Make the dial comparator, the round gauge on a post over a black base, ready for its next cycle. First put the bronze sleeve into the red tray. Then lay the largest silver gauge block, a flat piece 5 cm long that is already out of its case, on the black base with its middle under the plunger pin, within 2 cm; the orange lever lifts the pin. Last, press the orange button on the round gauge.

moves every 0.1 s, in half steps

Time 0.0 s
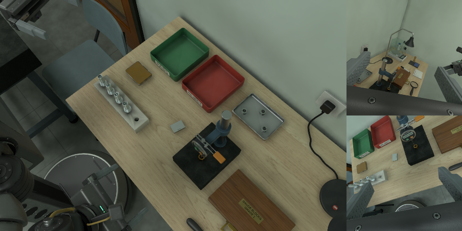C566 R461668278540573555558526423110e407647191 L423625367590507456457491410110e353646453

hold
R504504503500498500500
R509512507500492498492
R522528515503484494500 L500500500
R537544523505476493493
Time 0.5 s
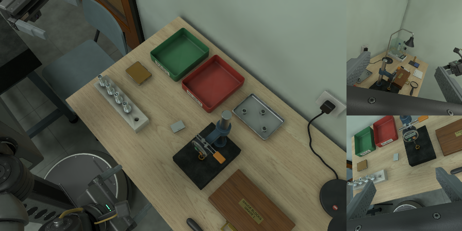C566 R464671280537572559565525428096e409650191 L423625367590507456457491410110e353646453

R549554527505468491500
R553560529505464491493
R552562531506462489500
R550564533508462489493
R550564533508464489500
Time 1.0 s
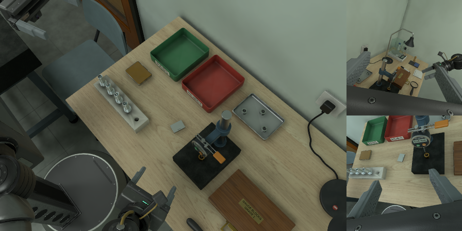C566 R475685287524567571584523450081e419660193 L423625367590507456457491410110e353645453

R550562531506464489494
R553564529506464487500
R553564529506464487493
R553564529508464489500
R550564531506462489493
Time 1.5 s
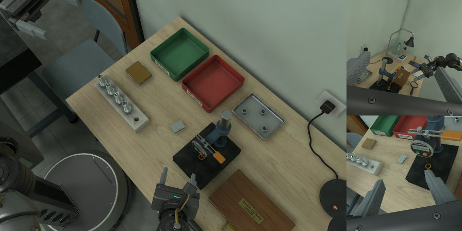C566 R489702295504560580597515484062e433662200 L423625367590507456457491410110e353645453

R550564531506462489500
R551564529506464489493
R551564529508464489500
R551564529506464489494
R549562527506464489500
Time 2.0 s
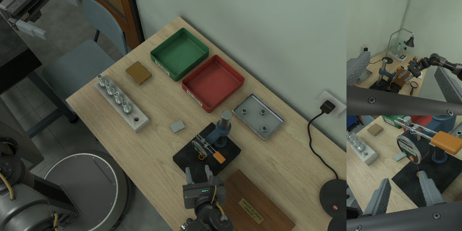C566 R502718302483557581598506517048e453666215 L423625367590507456457491410110e353645453

R547560524505466491500
R538550521503472492500
R526534518503480494500
R513516510501490496500
R504506503500496498497
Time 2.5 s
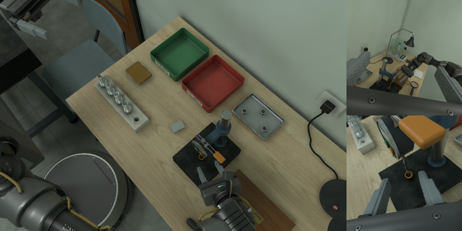C566 R509728306471555578594501534048e468672233 L424625367590507456457491410110e353645453

R500498498498500498497
R498498500500500498497
R500500500500500500500
hold
hold
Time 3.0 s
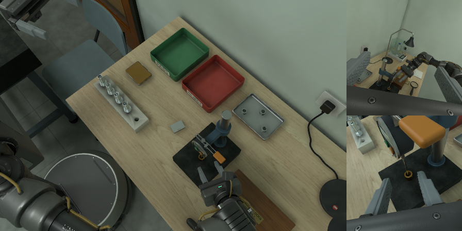C566 R510728306471555578594500535045e468672234 L424625367590507456457491410110e353646453

hold
R498498500
hold
hold
R499502506
R496506512
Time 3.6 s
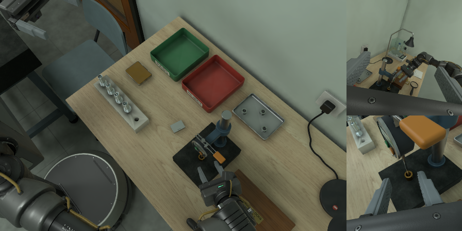C566 R509728306471555578594500535045e468672234 L423625367590507456457491410110e353646453

R495512526
R493518539
R491528551
R491532553
R493536541
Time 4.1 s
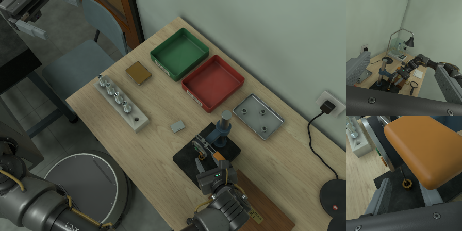C566 R508732315471555578594500535045e469675236 L423625367590507456457491410110e353646453

R495538526
R497542510
R496540503
R493540505
R491536509
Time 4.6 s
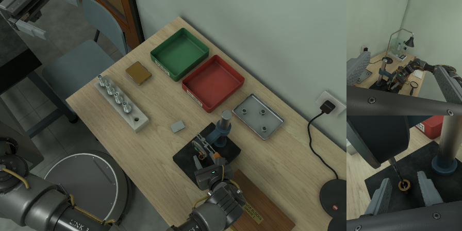C566 R506743320471555578594500535045e470680239 L423625367590507456457491410110e353646453

R491528509
R493520507
R495514505
R496512503
R497508504
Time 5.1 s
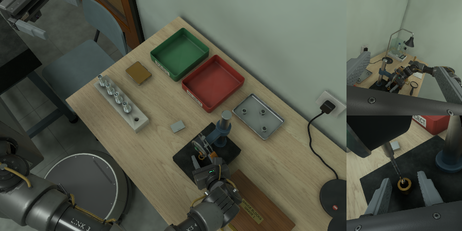C566 R505748321471555578594500535045e470682239 L423625367590507456457491410110e353646453

hold
hold
R498504502500500500468
hold
hold
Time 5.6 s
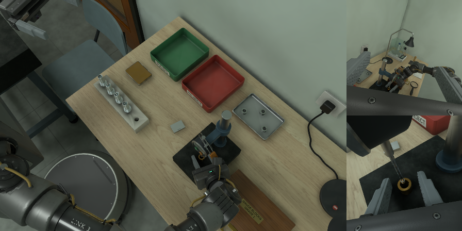C566 R505748321471555578594500534038e469682239 L423625367590507456457491410110e353646453

hold
hold
hold
hold
R498504502498500500493
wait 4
R500504500496500497500
R501504496491500495500
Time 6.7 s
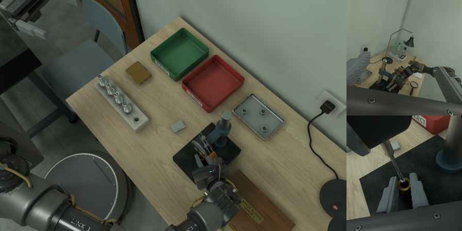C566 R505748321471555578594500534020e469682239 L423625367590507456457491410110e353646453

R504504488483500492500
R504502484475498491500
R509496481479498493500
R511488481
R514478482494500497500
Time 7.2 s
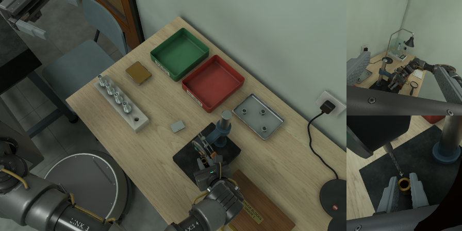C566 R507747317474566570594500535020e470679239 L423625367590507456457491410110e353646453

R513470481
R512462483
R506458485
R493458479
R474464466
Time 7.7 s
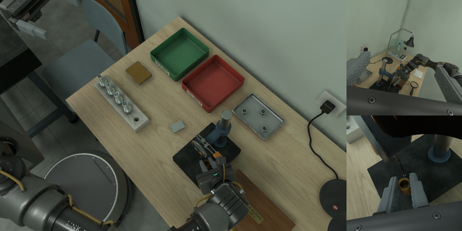C566 R508737312474567570594500535020e470674237 L424625367590507456457491410110e353646453

R452476449
R436486437
R424492436502504500500
R420494445500508502500
R424498476500520502500
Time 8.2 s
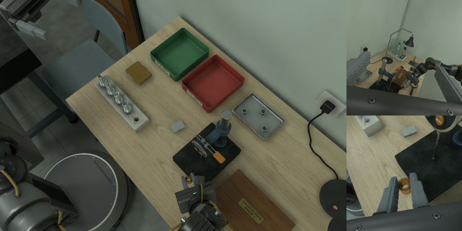C566 R491735298477567570595500531020e456668218 L423625367590507456457491410110e353646453

R432500509498532502500e437476441
R445502535500540500500
R459504549500542500500
R467506554500542502500
R472506559500540502500
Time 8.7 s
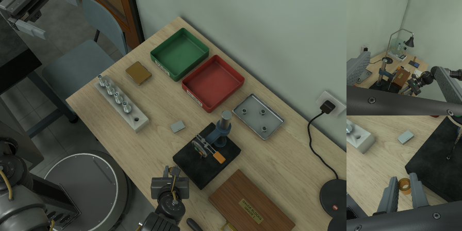C566 R480736308501568573600501498020e446664208 L423625367590507456457491410110e353646453

R478506564498540500500
R483508570498542500500
R491508582498542500500
R502508591498540500500
R521508602498536500500
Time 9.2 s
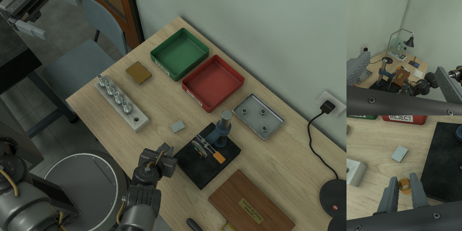C566 R477738327525569568593501464020e456670218 L423625367590507456457491410110e353645453

R537508606498532500500e586538614
R548506607498526500500e581526624
R553504604498522500500
R555504602498520500500
R555506602498520500500
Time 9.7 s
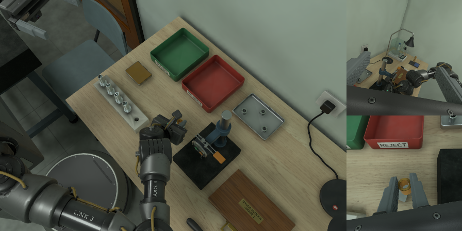C566 R489740353538570560584501445020e474677247 L423625367590507456457491410110e353645453

R555506602498520498500
R557506604500520500500
R555508602500520500500
R555506600498520500500e512502623
R552506596498520500500e504500620
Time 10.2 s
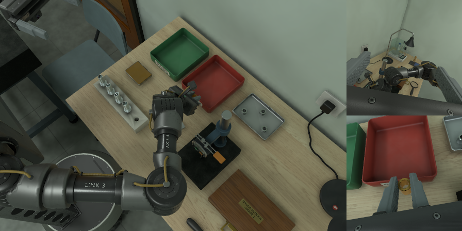C566 R503741379548570552573501432020e480680278 L424625367590507456457491410110e353645453

R549504589498518500500
R537506569498514500500
R525502544500510498500
R514500518
R506500503500502500500
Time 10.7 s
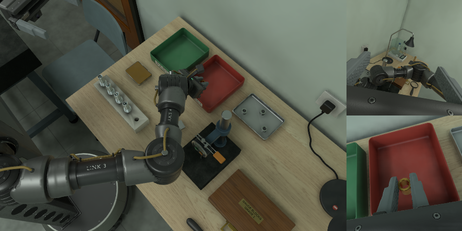C566 R510742392553570547566500425020e479680297 L423625367590507456457491410110e353645453

hold
hold
hold
R503508504
R509518507
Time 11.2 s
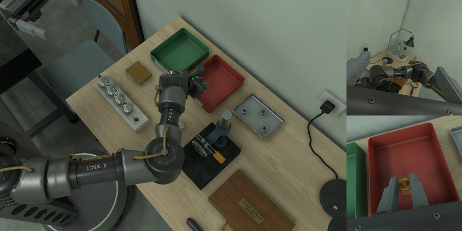C566 R511743393553571547566500425020e479680297 L423625367590507456457491410110e353646453

R517536512
R524550517
R522556517
R516552514
R509544507
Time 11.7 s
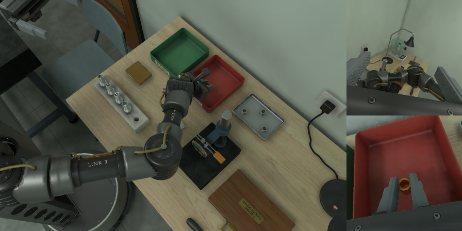C566 R516755396553571547566500425020e477686302 L424625367590507456457491410110e353645453

R502534502
R500522498
R500512500500500500520
R500506500
hold
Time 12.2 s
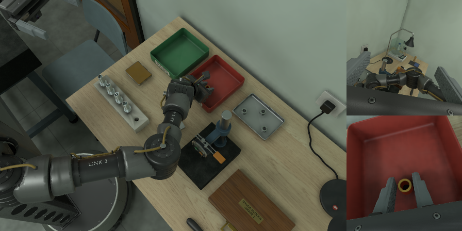C566 R516760396553571547566500425035e476689303 L423625367590507456457491410110e353646453

hold
hold
hold
R498490498
R497476496
R493452493
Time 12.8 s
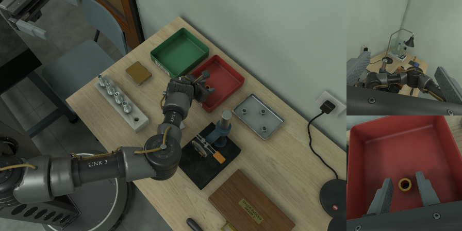C566 R515757396553571547566500425040e476689302 L424625367590507456457491410110e353646453

R487432490500500500503
R480420481500502500500
R472422470500504500507
R458448448498508502500e510466467
R447478428497512504508e509480459
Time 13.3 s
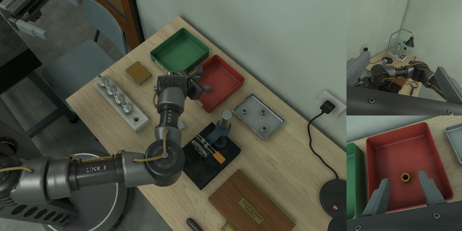C566 R508741388554571545564500423055e479680296 L423625367590507456457491410110e353646453

R439506413497516506500e505496458
R437518409497518504506e502502466
R439526411496516503500
R439532413495516505500e500498486
R442540420495516505500e504484499
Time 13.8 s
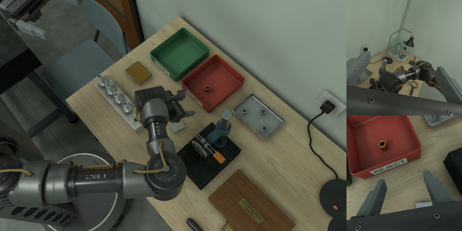C566 R493745366557574536553501415063e480680287 L423625367590507456457491410110e353646453

R449544429496514503500e502472514
R461538446e500470518
R474528466498506502503e502478518
R488516484e502486512
Re499494508
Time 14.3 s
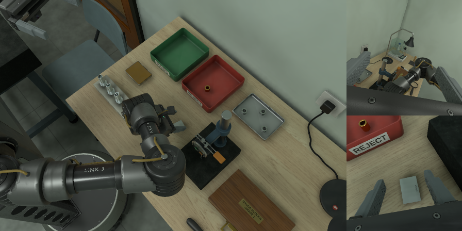C566 R486752356558575532548500412066e481674290 L423625367590507456457491410110e353646453

hold
hold
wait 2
R498502500502500498500
R498506498505500493500
R499512496508500485500
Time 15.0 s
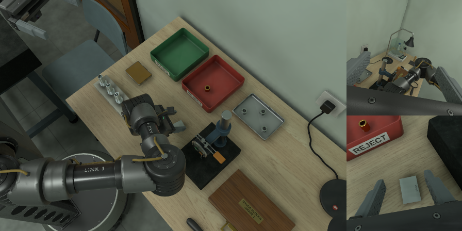C566 R486753356559574532547500412066e480675290 L423625367590507456457491410110e353646453

R499516496511500477500
R496522497513500476500
R496528497513500476500
R498528498511500481500
R500524498506500487500
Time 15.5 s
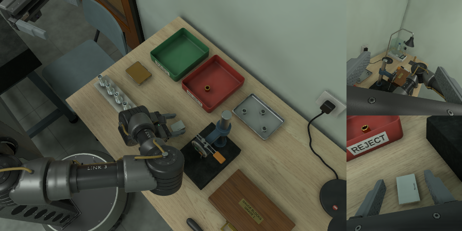C566 R486758355571559538547500412066e479683293 L423625367590507456457491410110e353646453

R500514500503498492500e501476526
R500510500503500496500e503480523
R500504500502500498500e500486512
Re499496504
hold
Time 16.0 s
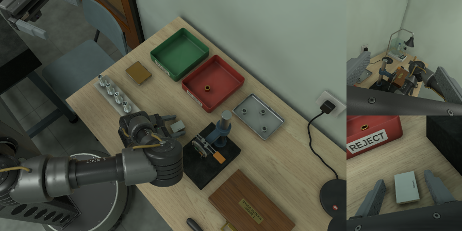C566 R486761355574554540548500412066e479680297 L423625367590507456457491410110e353646453

R500498500500500500460
hold
hold
hold
hold
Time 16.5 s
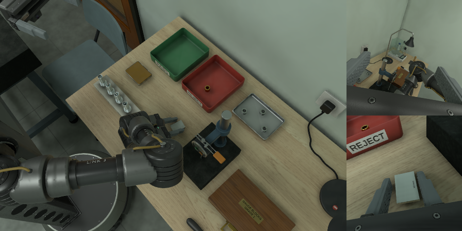C566 R486761356574554540548500412043e479680297 L423625367590507456457491410110e353646453

hold
hold
hold
R502492502497500504500
R508482503495500507500
R512460502492496513500e508458471
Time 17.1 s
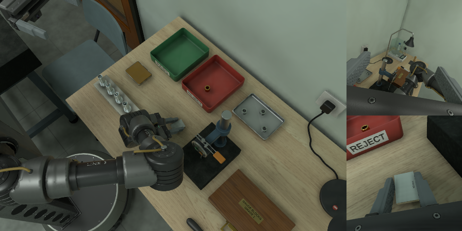C566 R486760356572557539548500412034e479681294 L423625367590507456457491410110e353646453

R515444496489492519500e512426457
R501438474489482521500e509426400
R487446448490472517500e500452347
R477450428494462513500e479474304
R478456424497458510500
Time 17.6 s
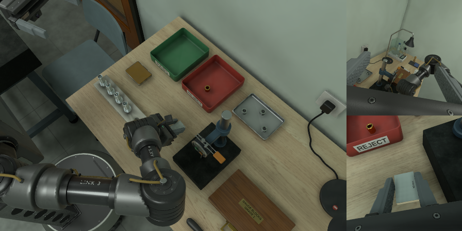C566 R486747348556570544562500422034e480667267 L423625368590507456457491410110e353646453

R484464425499458506500
R492468426501458504500
R501474428504458501500
R508478426504458499500
R514484423506458497500
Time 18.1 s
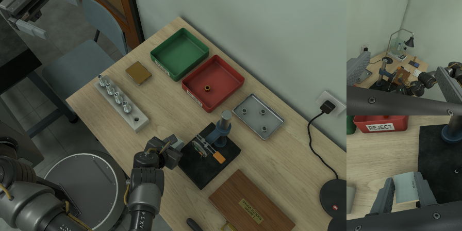C566 R484740329535571561586502449034e463669226 L423625367590507456457491410110e353646453

R520486424506458497500
R520488424506460497500
R520486426506460497500
R518488426506460497500
R520486428504458497500
